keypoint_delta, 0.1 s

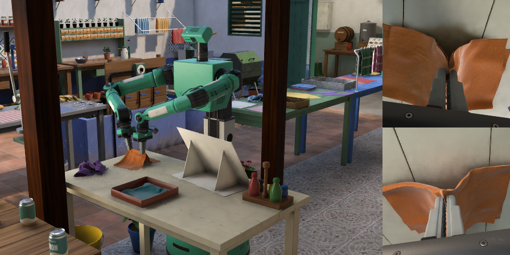R -368 807 2805, 18 97 -16, 68 -1 74, 3. L -286 807 2727, -4 100 5, -68 1 -74, 3. Base. Camera 887, 0 24 97, 100 1 0

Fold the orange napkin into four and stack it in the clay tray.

R500469500496500496503500503 L499470500498500496504500503 B500500500
